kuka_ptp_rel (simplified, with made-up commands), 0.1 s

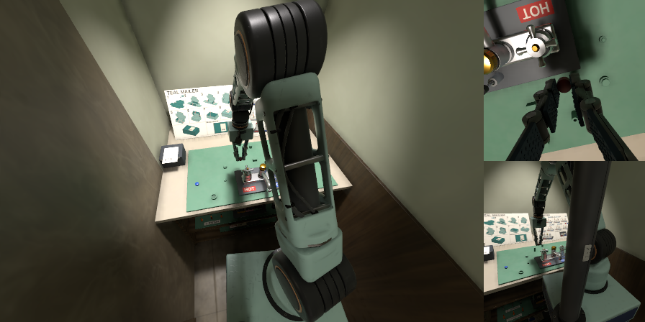R joints -21 30 -13 103 9 47 -3, 512 98 156, 1 0 -100, -12 99 0, 18. Torso joints 398. Base. Camera -2 129 712, 66 -5 -75, -8 -100 0

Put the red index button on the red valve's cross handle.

PTP_REL {A1 0.29, A2 -2.03, A3 -0.23, A4 3.12, A5 -0.30, A6 -1.13, A7 -0.61}
GRIP(8.6)
